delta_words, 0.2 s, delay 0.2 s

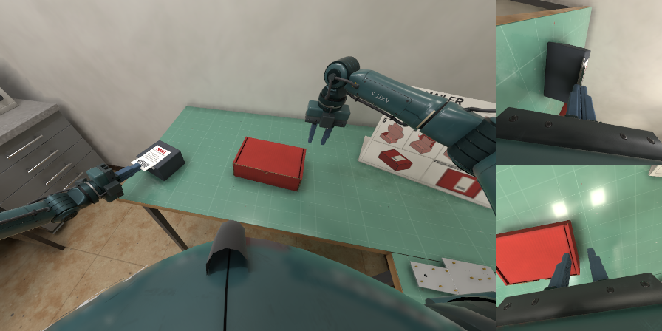R 226 387 455, 0 100 0, 97 0 -25, 30. L -382 467 401, 52 20 83, 11 -98 17, 0. Base. Head -5 49. Camera 550, 0 75 66, 100 0 0

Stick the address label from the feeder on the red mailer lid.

R right 0 tipaway 0 L right 3 up 26 away 6 tipnear 7 tipleft 4 close 1 B500500500 E500500
